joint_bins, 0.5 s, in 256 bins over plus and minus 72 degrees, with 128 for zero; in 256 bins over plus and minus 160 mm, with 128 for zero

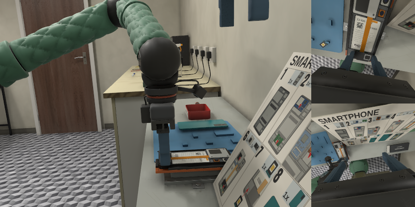R joints 126 48 -105 94 -66 100 -135, 772 -299 1176, 0 0 -100, 0 -100 0, 110. L joints 114 17 -111 106 109 -71 79, 671 -106 906, 0 0 -100, -5 -100 0, 50. Torso joints 515. Camera 643 -675 1147, 2 98 -22, 100 -4 -6

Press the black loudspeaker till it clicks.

128 128 128 128 128 128 128 255 128 128 128 128 128 128 128 152 128
